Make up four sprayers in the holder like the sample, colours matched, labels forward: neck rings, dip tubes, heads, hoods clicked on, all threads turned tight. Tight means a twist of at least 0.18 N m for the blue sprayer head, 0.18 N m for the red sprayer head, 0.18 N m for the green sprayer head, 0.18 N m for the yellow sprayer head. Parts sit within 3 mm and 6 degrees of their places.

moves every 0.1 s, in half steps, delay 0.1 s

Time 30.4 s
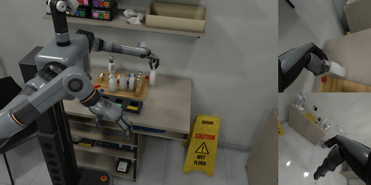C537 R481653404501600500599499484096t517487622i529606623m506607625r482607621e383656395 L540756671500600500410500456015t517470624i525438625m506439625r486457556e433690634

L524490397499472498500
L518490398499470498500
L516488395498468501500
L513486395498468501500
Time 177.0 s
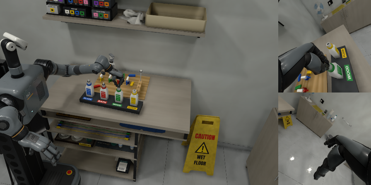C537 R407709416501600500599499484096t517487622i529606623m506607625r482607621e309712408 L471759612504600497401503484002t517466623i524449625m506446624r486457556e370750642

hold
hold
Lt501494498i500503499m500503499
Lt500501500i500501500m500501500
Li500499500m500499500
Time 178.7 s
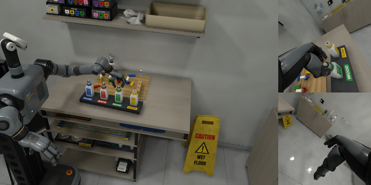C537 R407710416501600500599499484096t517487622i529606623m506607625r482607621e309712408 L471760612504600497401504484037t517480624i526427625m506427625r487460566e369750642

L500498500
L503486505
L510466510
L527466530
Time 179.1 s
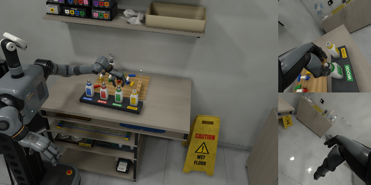C537 R407710416501600500599499484096t517487622i529606623m506607625r482607621e309712408 L472756613504600497401504484037t517480624i526427625m506427625r487460566e371749643

L551484557501498502500
L569502576
L575508581
L574510580503500500500
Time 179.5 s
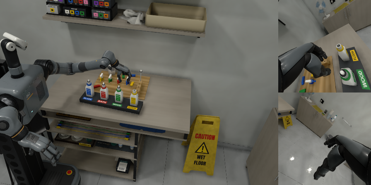C537 R407710416501600500599499484096t517487622i529606623m506607625r482607621e309712408 L485755627503600497401502484037t517480624i526427625m506427625r487460566e379745643

L574510580503498500500
L573508581
L571508582503498500500
L565508587503494500500
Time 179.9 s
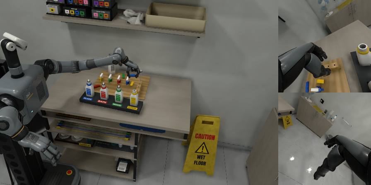C537 R407710416501600500599499484096t517487622i529606623m506607625r482607621e309712408 L499757642501600498401501483037t517480624i526427625m506427625r487460566e388740641

L556508592503490500500
L545508598503488500500
L535506600503484500500
L522504590503484500500
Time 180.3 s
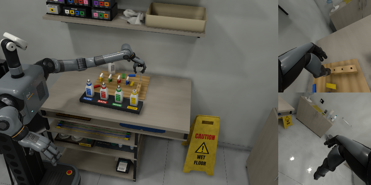C537 R407710416501600500599499484096t517487622i529606623m506607625r482607621e309712408 L511759665499600499403499474037t517480624i526427625m506427625r487460566e404729636

L512504572502486499500
L505504545502490499500
L501502519
hold
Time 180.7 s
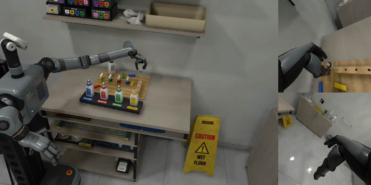C537 R407710416501600500599499484096t517487622i529606623m506607625r482607621e309712408 L513759676499600499405499468037t517480624i526427625m506427625r487460566e409724633

L500500500
hold
L502502499t500495500i500505500m500505500
L503506500
L503512500t500495500m500505500
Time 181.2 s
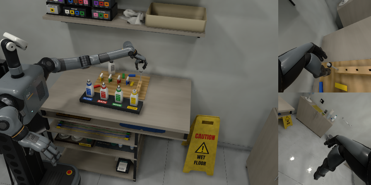C537 R407710416501600500599499484096t517487622i529606623m506607625r482607621e309712408 L513759676500600500405500468035t517479624i526428625m506427625r487460566e409724632

L502516499502498499500t500495500i500505500m500505500
L502518499t500496500m500505500
L502518499t500496500i500505500m500505500
L500514500t500496500i500505500m500506500
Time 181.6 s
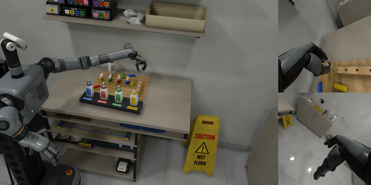C537 R407710416501600500599499484096t517487622i529606623m506607625r482607621e309712408 L513763676500600500406500467021t517472624i525435625m506435625r487460566e409725632

L500508500t500495500i500505500m500505500
L500504500t500495500i500505500m500506500
Lt500495500i500505500m500506500
Lt500495500i500505500m500505500
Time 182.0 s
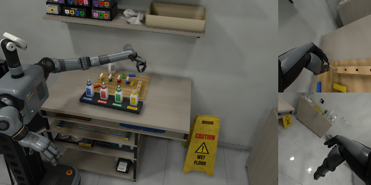C537 R407710416501600500599499484096t517487622i529606623m506607625r482607621e309712408 L514765675500600500406500467011t517468624i525440625m506441625r487460566e409726632

Lt500499500i500505500m500506500
Li499506500m500500499
Lt500494498i500502499m500502498
Lt501486496i500503498m500504497r500500498
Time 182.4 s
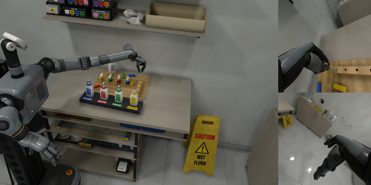C537 R407710416501600500599499484096t517487622i529606623m506607625r482607621e309712408 L513765675500600501406500467005t517467624i524446625m506445625r487460566e409726632

Lt502482494i500505497m500507497r500500497
Lt501487496i500506498m500506498
Li499507497r500500497
Lr500500497
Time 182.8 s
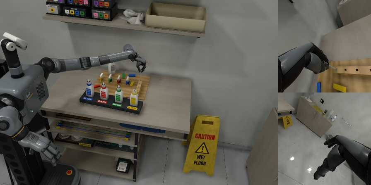C537 R407710416501600500599499484096t517487622i529606623m506607625r482607621e309712408 L514765675500600500406500467003t517464623i524443625m506445625r487460564e409726632

Lm500506497
Lr500500497
hold
hold
Lt501488496r500499498
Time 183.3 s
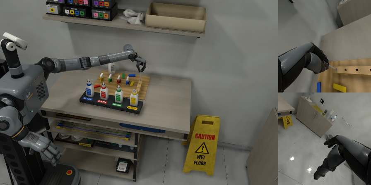C537 R407710416501600500599499484096t517487622i529606623m506607625r482607621e309712408 L513765675500600500406500467002t517464623i524445624m506445624r487460559e409726632

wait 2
L500472500t501489496i500505498r500499498
L499442498
L499414496r500499499
L498406484498502501500t501489497
